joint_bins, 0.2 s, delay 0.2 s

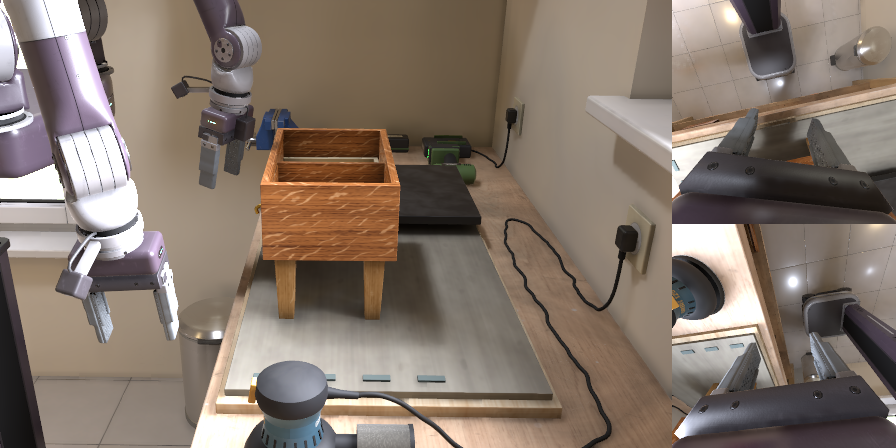R joints 47 18 60 76 17 32 -153, 320 -417 154, 6 17 -98, -100 0 -6, 70. L joints -30 26 33 92 2 40 5, 353 13 203, -18 8 -98, 39 92 0, 70. Torso joints 909. Base. Camera 558 -1119 589, 0 92 -39, 100 1 1

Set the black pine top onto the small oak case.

128 128 128 128 128 128 128 191 140 124 134 134 136 120 63 189 128 128 128 128
